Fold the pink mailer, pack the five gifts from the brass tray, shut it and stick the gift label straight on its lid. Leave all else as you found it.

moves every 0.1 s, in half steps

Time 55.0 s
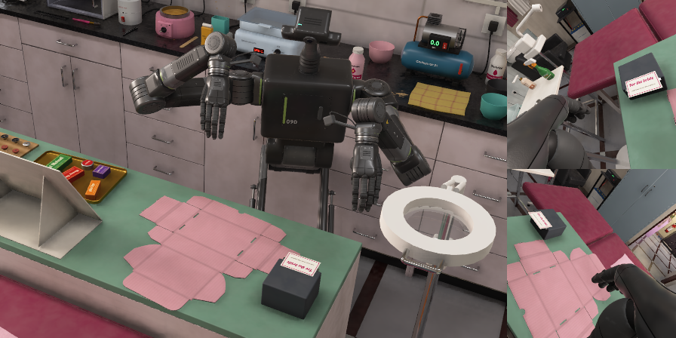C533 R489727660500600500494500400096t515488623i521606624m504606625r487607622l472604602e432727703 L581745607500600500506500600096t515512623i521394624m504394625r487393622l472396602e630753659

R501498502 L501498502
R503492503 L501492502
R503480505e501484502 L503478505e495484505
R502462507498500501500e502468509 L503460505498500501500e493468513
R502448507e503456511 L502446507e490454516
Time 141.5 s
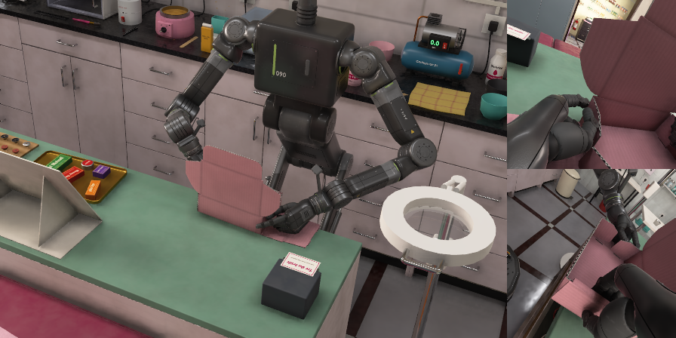C533 R483789669500600501590501457004t516541621i520559625m504560624r488567621l472560609e453764748 L526793640415544529533502594000t533422594i529390621m507460564r497462559l472464555e642761687

R501494496t503524489r500498500
R503494497i500483494m501494498r500498500
Ll495499503
Rr500498500l501498500
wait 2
R501502498t501518492i498488495m500496498r500499500 L496496509
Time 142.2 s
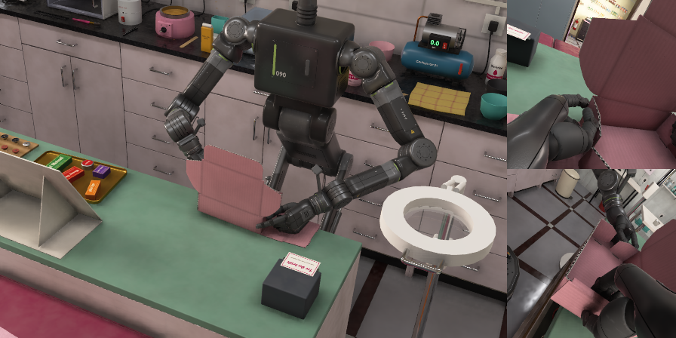C533 R483788669500600501590501457004t516540622i523559626m504560624r488564621l473560609e453764748 L526793640415544529533502594000t533422594i529390621m507460564r497462559l472464555e642761687

R501504498t500505498i499497499m500499499r500501500l500500499 L501480502
R501504498t500499500i500501500m500501500l500501500 L515468490504502501500
Rt500499500i501501500m500501500r500503500l500502500 L533462476499502496500l496500503
Rt500499500i501502500m500502500r500503500l500502500 L552466466496502491500i500501500l498500499
Rt500499500i500502500m500502500r500503500l500503500 L561470465495502488500i499498499
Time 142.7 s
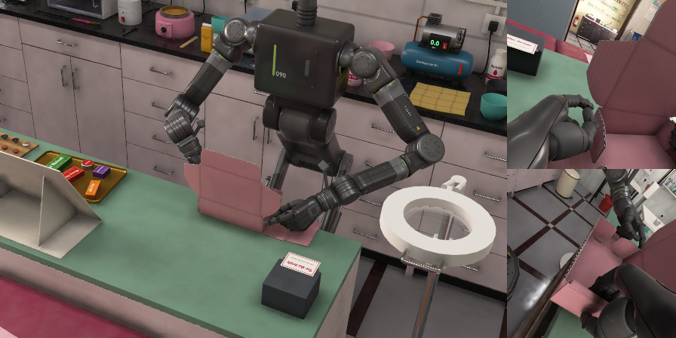C533 R483789668500600501590501457009t516538622i523561626m504562624r488566621l473562609e453764748 L533787636417547530534500594000t533422594i529393622m507460564r497462559l471464556e647754684

R497500503t500493500i500508499m500506500r500506500l500508500 L560470470492508483500
R493502504t499484502i499512500m500512501r500512501l500513500 L558466478491514481500
R488504507t499480502i499516500m500515501r500514501l499516500 L554466485489518480500i500499500
R488504507t499479501i499517500m500516501r500516501l500516500 L553468487489520480500
R488504507t500480500i499517499m500517500r500517500l500516499 L553468487489520478500
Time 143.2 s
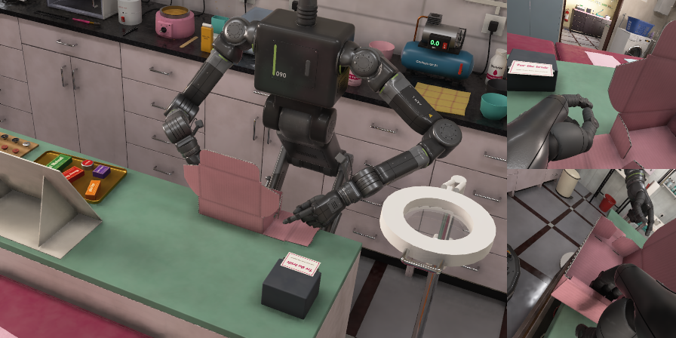C533 R481790669500600501590501457046t515518624i522579626m504578625r488583622l472581609e452764749 L548780630430562534545502589000t533422594i529390621m507460564r497462559l471463554e656740680

R488504507t500480500i499517500m500519500r500519500l500515497 L556468486489518478500
R488504507t500484501i499517500m500520500r500517499l500514495 L556468486489518478500
R490504508t500482498i500517498m500519498r500517496l499513494 L551470489489518480500
R488504507t500483495i500516495m500517495r500515494l500511494 L535474495486520484500m501500500
R488504507t500482492i500516492m500514493r500515492l500512492 L518480503482520489500
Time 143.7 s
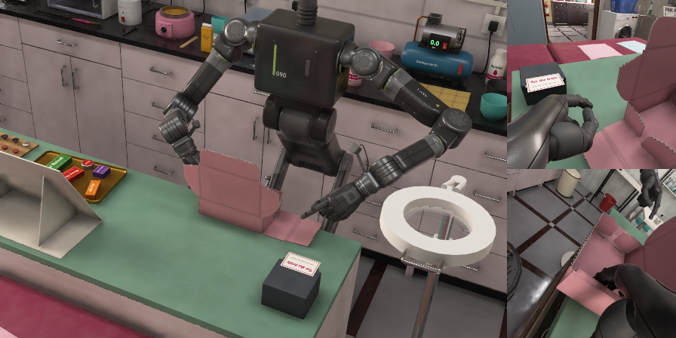C533 R478791671500600501590501457096t515489623i521606623m504608624r488610619l472603603e451764751 L561774627447577537559502581000t533422594i529390621m507460564r497462559l471463554e660731679

R488504507t502481490i500516490m500517489r500520486l500514490 L506484508479520492500l499500500
R488504507t499482488i500518487m500515490r500515489l498514488 L503486511479520494500
R488504507t499486489i500513490m500511492r500510492l497514487e502504507 L501486513478520496500
R488504507i500508493m500508494 L501486513478520496500
R493504504m500504496 L501486513478520496500m499500500
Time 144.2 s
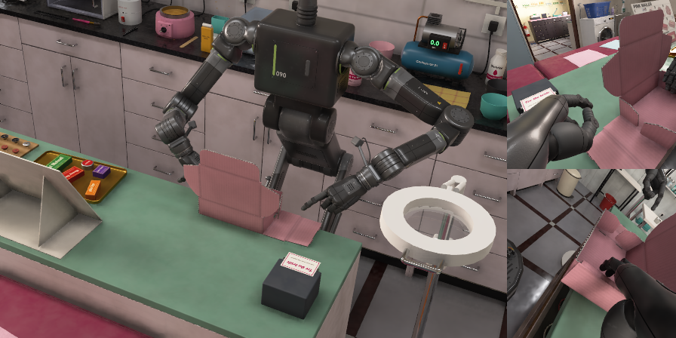C533 R476793672500600501590500457096t515465608i521628608m504628610r488630605l470623585e451765753 L563771629457585530572512568000t533422594i529390621m508460564r497462559l471463554e662729680

R497506503 L501486513479520494500
R499506502l500501499 L501486513479520494500
R499508502 L501486513478520496500
R498506501 L501486513478520496500
R499506502 L501486513479520494500
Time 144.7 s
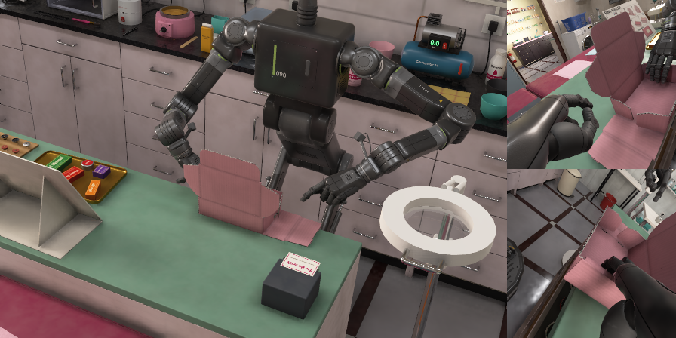C533 R475794672500600501590501457096t515464607i521629607m504630608r488631604l469625583e451765753 L564768632465592520584521551000t533422594i529390621m507460564r497462559l471463554e663727680

R499506502 L501486511479520494500
R499506502 L501486511480520497500
L500490508486514498500
hold
hold
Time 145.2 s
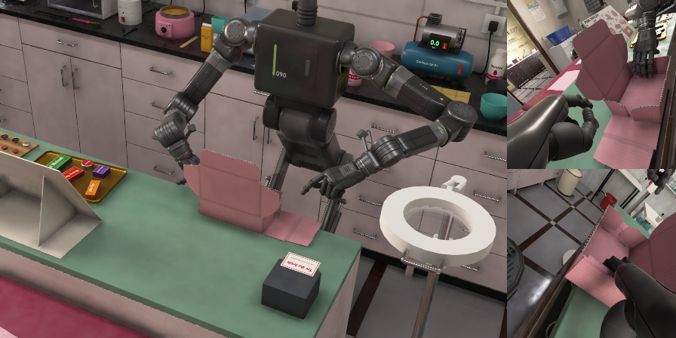C533 R475796672500600501590501457096t515464607i521629607m504630608r488631604l469625583e452765753 L565766633470595511590524536000t533422594i529390621m507460564r497462559l471463554e663726680

hold
hold
L499498504
R497498503 L501496504
hold
Lm499500500
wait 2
R498502501
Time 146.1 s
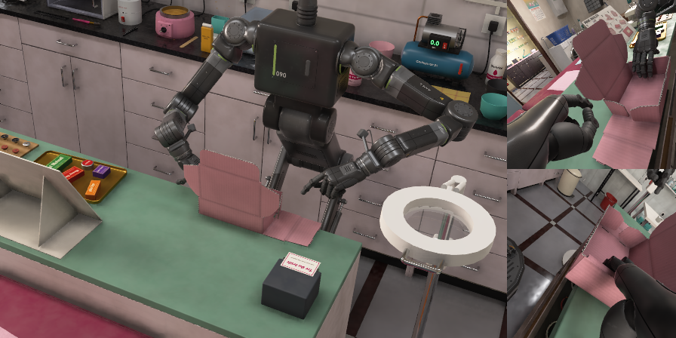C533 R475796672500600501590501457096t515464607i521629607m504630608r488631604l469625583e451765754 L565766633470595511590524536000t533422594i529390621m507460564r497462559l471463554e664725681

R498506501
R499510502
R499514502
R497516503500500500500
R497518503
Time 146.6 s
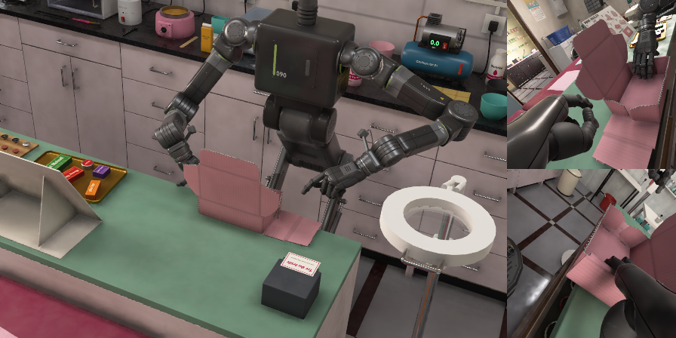C533 R475797672500600499590500457096t515464607i521630607m504630608r488631604l469626582e452766754 L565766633470595511590524536000t533422594i529390621m507460564r497462559l471463554e664725681

R497520505l500498502
R497524505
R497526505l501498503 Lr500501500l500499500
R497528505l501497503
R495532505l501497504
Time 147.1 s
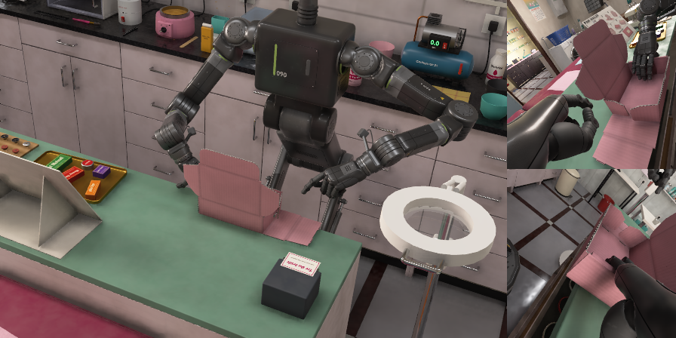C533 R476798672501600497590498457096t515464607i521630606m504630608r488631604l469625583e452766755 L565766634470595511590524536000t533422594i529390621m507460564r496463559l471462554e664725681

Ri500499501l501498503
R496498499500500500500l501498503
R498498499502500501500
Ri500499501l500498502
hold
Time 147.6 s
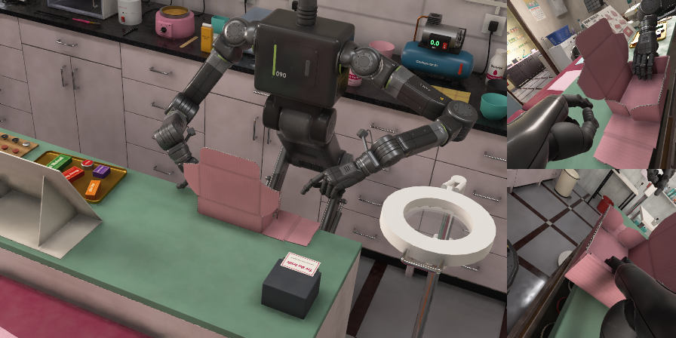C533 R476798671501600496590497457096t515464607i521629607m504630608r488631604l470623585e452767755 L565766633470595511590524536000t533422594i529390621m506460564r496463559l471462554e664725681

R498500501l500501499
R498500501
Ri500501499 Lt500502503i500499499r502500500l499500500
Lt500519519i498493496m499499512r500501505l499500501
Lt495559532i495486491m499480539r499497526l501503513
